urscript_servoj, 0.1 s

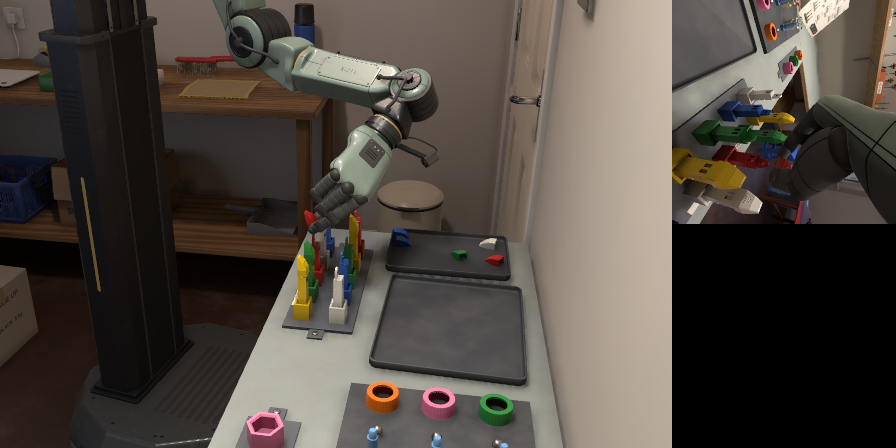R joints 16 24 63 -52 -101 45, 482 -292 124, -66 -12 -74, 19 -98 -1, 7, tips 20 38 148, 21 73 150, 8 54 76, -13 51 68. Torso joints 784. Base. Camera 864 -1290 617, -30 85 -42, 94 34 1
servoj([0.2738, 0.4138, 1.1073, -0.9108, -1.7546, 0.7796])
rq_move(241)
set_thumb([0.020, 0.038, 0.148])
set_index([0.021, 0.073, 0.150])
set_middle([0.008, 0.054, 0.076])
set_ring([-0.013, 0.051, 0.068])
set_torso([0.784])
set_base([0.000, 0.000, 0.0000])

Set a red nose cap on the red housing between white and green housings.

servoj([0.2718, 0.4132, 1.1059, -0.9132, -1.7524, 0.7860])
rq_move(255)
set_thumb([0.021, 0.044, 0.147])
set_index([0.022, 0.067, 0.148])
set_middle([0.008, 0.053, 0.079])
set_ring([-0.013, 0.050, 0.070])
